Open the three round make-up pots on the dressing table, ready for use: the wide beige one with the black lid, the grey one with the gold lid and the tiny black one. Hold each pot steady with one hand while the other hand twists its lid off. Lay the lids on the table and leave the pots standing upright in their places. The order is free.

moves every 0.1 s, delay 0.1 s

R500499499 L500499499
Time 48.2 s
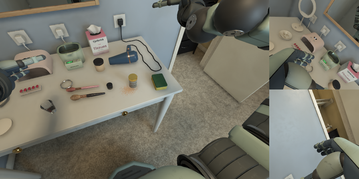C552 R523530368436520574570476567080t513490603i518589604m503590605r489590602e594530295 L428553318532529590590460481081t513510603i518411604m503411605r489410602e397516225

Lm500501500
Li498500500m500516499r500509501
Li496500500m500537488r500536496
Li496500500m501547468r502554473
Li497500500m502535463r502544457
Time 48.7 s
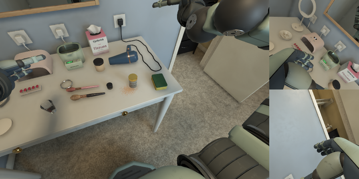C552 R523530368436520574570476567080t513490603i518589604m503590605r489590602e594530295 L428552318532529590590460481068t513510603i514411604m504448592r489447596e397516225

Lm501515473r502520462
hold
Lm500501494r500501494
Lr500499496
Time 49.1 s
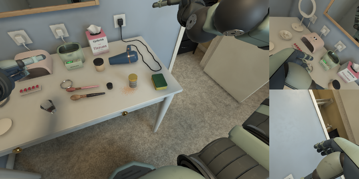C552 R523530368436520574570476567080t513490603i518589604m503590605r489590602e594530295 L428552318532529590590460481061t513511603i513411604m505463566r491467559e397516225

hold
Ri501500500r500491501
Rm501500500r500464495
Ri502500500m502500500r502447473
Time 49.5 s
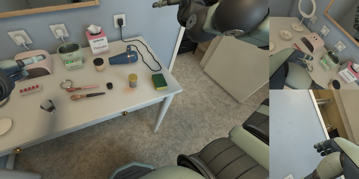C552 R523530368436521574570476567080t513490603i518589604m503590605r489584603e594530295 L428552318532529590590460481061t513511603i513411604m505464563r491466556e397516225

Rr502457456
Rr502481464
Rr501496481
hold
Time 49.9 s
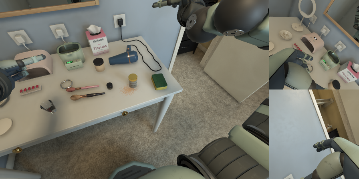C552 R523530368436521574570476567080t513489603i520589604m505590605r491534560e594530295 L428552318532529590590460481061t513511603i513411604m505464563r491466556e397516225

Ri500499501r500500495
R499502499501498498500t500503501i500494501m500496500 L501503501500502501500t500496501i500503501
R498506500501496496500t500507501i500490501m500493500 L502507505500505502500t500493501i500507501
R496514502502491492500t500510501i500489500m500490500 L505515512501511505500t500490501i500509501
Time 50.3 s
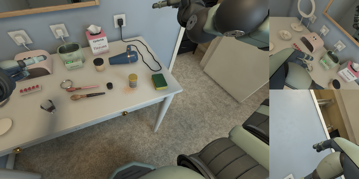C552 R523531368434522572567474569079t513492604i520582606m505586605r491534556e595533295 L429554319535530589590462478055t513507604i513415605m505464563r491466556e396517226

R494522503505485487500t500511500m500489500e528551504 L508525520501517508500t500494500
R493528504506480483500t500511500i500494499m500489500 L511533527500522510500t500495500i500506500
R494530505507478480500t500504500i500497500m500495500 L513536530501525512500i500502500
R492531505508476479500t500505500i500496500m500495500 L513538531501526513500t500489501i500511501m500500498r500500499
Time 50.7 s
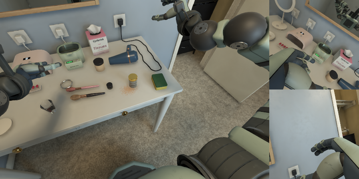C552 R520543370424534556539456581056t513505604i520573605m505574605r491534555e606553295 L434567329555536575583474451044t513499604i513423605m505464563r491466556e387529233

R490533504509475478500t500504500i500499500m500499500 L512539533502528513500t500497500i500502500m500500499
R489534504509474477500t500513499i500495500m500495499r500500499 L513541535502529513500t500493500i500508500
R489536505509473477500t500501500i500499500m500498500r500501500 L514542537502530514500t500502500i500497500m500500501
R489537506509473477500t500499500r500500501 L516542537501530514500r500500501
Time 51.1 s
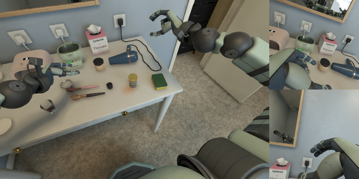C552 R516556372422552535498442581045t513512604i520570605m505570605r491534555e609561293 L440583342572546553564488424034t513493605i513429606m505464562r491466555e383541240

R489537506509474476500r500500501 L517542536501529514500
R488536505508474476500 L517542532501527513500
R487536504508473476500 L516542525501522510500
R486537504508474476500 L513541517501514506500
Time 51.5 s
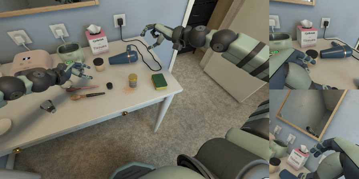C552 R511573374435575515448443564049t513509604i520570605m505570605r491534556e605558298 L447601355577560523530498405039t513496605i513425606m505464563r491466556e387549257

R486536504508474476500 L511540509501507503500
R486534503508475477500 L509538503
R487531502507477480500 L508534501e505525512
R490526502506482483500 L506528500500500500500
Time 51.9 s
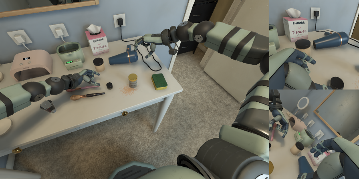C552 R506591376463593504411464527049t513509604i520570605m505570605r491534556e588546312 L452620359576563516520500402039t513496605i513425606m505464563r491466556e393560268

R493517501504488488500 L504519500
R496509499503493493500 L502510499
hold
R500500499 L501500498
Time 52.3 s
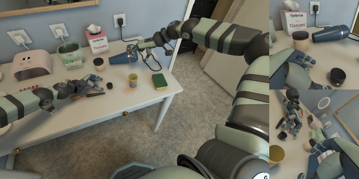C552 R504596376474597504404474514049t513509604i520570605m505570605r491534556e581543315 L453626359576563516520500402039t513496605i513425606m505464563r491466556e394564270

hold
hold
hold
hold
R500499497 L499498498
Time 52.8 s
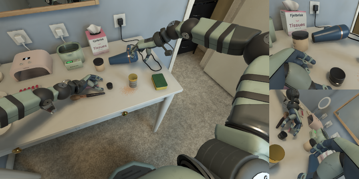C552 R504596377474597504405474515049t513509604i520570605m505570605r491534556e580544315 L453626359576563516520500402039t513496605i513425606m505464563r491466556e394564270

hold
R500498498
hold
hold
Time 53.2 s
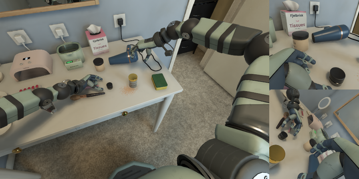C552 R504596376474597504405474515049t513509604i520570605m505570605r491534556e581543315 L453626359576563516520500402039t513496605i513425606m505464563r491466556e394564270

R494501496 L503500499t500501499i500499499
R487503492 L506500498t500498499i500502499
R476506487 L511501497t500497500i500504500
R466508483 L514502496t500496500
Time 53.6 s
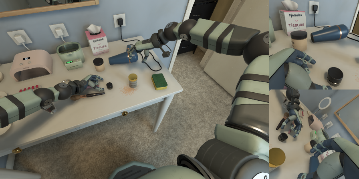C552 R499598374474597504405474515049t513509604i520570605m505570605r491534556e579543316 L455626359576563516520500402037t513495604i513427605m505464563r491466556e395564271

R461509480 L514505497t500489500i500511500m500500498r500500498
R460509479 L512507498t500501500i499500500m501500500r500500499
R459510478 L510508499t500501500i500498500
R459511479500499500500 L507507500i500496500m500500501r500500501
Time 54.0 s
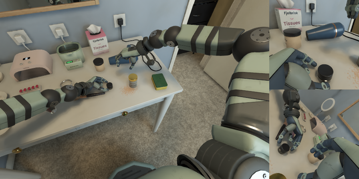C552 R484602367475597504405474515049t513509604i520570605m505570605r491534556e574543318 L461629358576563515520500402030t513490605i513432606m505464562r491466555e396565272

R463514482500497496500 L504506500
R466516485499494492500e461500511 L503504500
R471519490499491487500e453500509
R477521493499489484500
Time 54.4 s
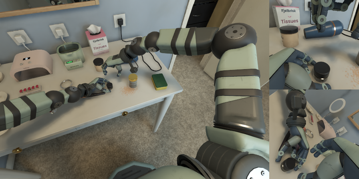C552 R468610360485599501401485507049t513509604i520570605m505570605r491534556e556542323 L462631359576563516520500402033t513492605i513430605m505464562r491466556e398567274

R484518496500490486500 L500500499t499500500
R490511497500494491500 Lt499498500i500501500
R496505498500497496500 Lt499494500i500505500
Lt499495500
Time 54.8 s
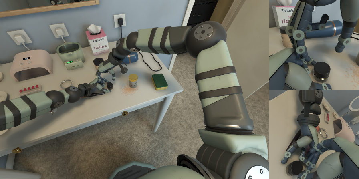C552 R463615359500600499400500497049t513509604i520570605m505570605r491534556e543542324 L463631359576563516520500402031t514491605i513431606m505464562r491466556e398567274

Lt499495500
Lt499496500i500505500
Lt499496500i500505500
Lt499496500i500505500
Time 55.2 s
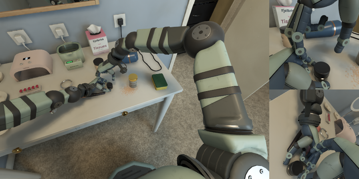C552 R463615359500600500400500496049t513509604i520570605m505570605r491534556e543542324 L462631359576563516520500402024t514486605i513436606m505464562r491466556e398567274

Lt498496500i499506500
Lt498496500i499506500
Lt499495500i500506500
Lt499495500i500507500
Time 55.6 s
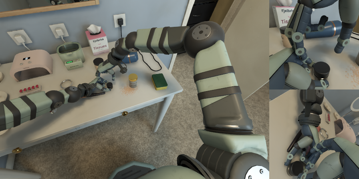C552 R463615359500600500400500497049t513509604i520570605m505570605r491534556e543542324 L462631359576563516520500402018t514483605i513441606m505464562r491466556e398567274

Lt500491498i501510497m500500499r500500499
Lt500482495i502519494m500500497r500500497
Lt502475492i504525490
Lt501475492m500500497
Lt501474492i503525491m500500497r500500498
